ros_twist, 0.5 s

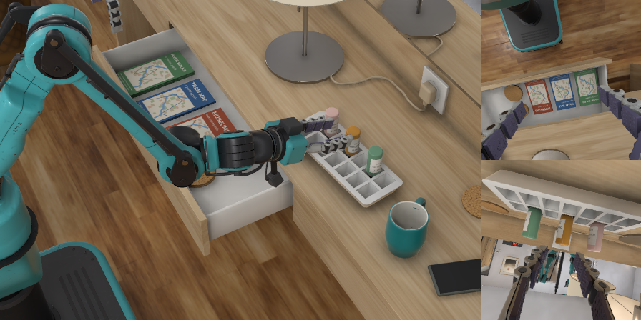R 715 -325 916, 92 11 -37, -12 99 0, 49. L 426 169 995, 0 0 -100, 0 100 0, 116. Camera 57 -1265 2079, 29 61 -74, 89 -46 -4

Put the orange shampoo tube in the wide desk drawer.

right_twist: {linear: {x: 0.070, y: 0.008, z: -0.075}, angular: {x: 0.00, y: 0.00, z: 0.00}}
right_gripper: {position: 0.049}
left_twist: {linear: {x: 0.000, y: 0.000, z: 0.000}, angular: {x: 0.00, y: 0.00, z: 0.00}}
left_gripper: {position: 0.116}
